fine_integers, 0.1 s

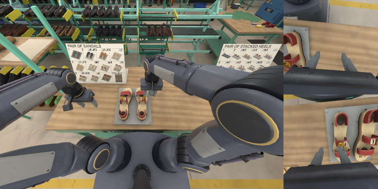R 359 -48 154, 0 0 -100, 0 100 0, 42. L 292 299 146, 0 0 -100, 0 100 0, 64. Base. Head 0 56. Camera 42 2 626, 56 0 -83, 0 -100 0
35854,-4761,15433,-45,31379,35,4246,29200,29861,14602,26,31407,-46,6354,0,0,0,5,9782

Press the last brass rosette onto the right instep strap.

35228,-8833,17643,-46,31396,-5,4246,29208,29845,14608,26,31402,-33,6354,0,8,2,3,9779
